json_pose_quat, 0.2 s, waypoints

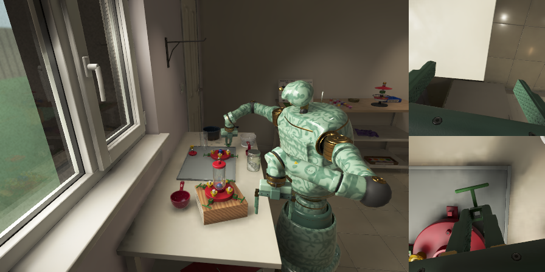R 388 -427 868, -3 -24 -97, -100 10 0, 16. L 459 381 935, 6 11 -99, -90 44 0, 110. Base. Camera 826 1015 1525, -17 -91 -37, -98 20 -4
{"right": {"position": [0.388, -0.427, 0.868], "rotation": [0.092, 0.666, -0.736, 0.083], "gripper": 0.016}, "left": {"position": [0.459, 0.381, 0.935], "rotation": [0.056, -0.526, 0.848, 0.032], "gripper": 0.110}, "base": [0.000, 0.000, 0.000]}

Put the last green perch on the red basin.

{"right": {"position": [0.427, -0.431, 0.870], "rotation": [0.104, 0.589, -0.798, 0.074], "gripper": 0.008}, "left": {"position": [0.460, 0.381, 0.934], "rotation": [0.052, -0.528, 0.847, 0.028]}}
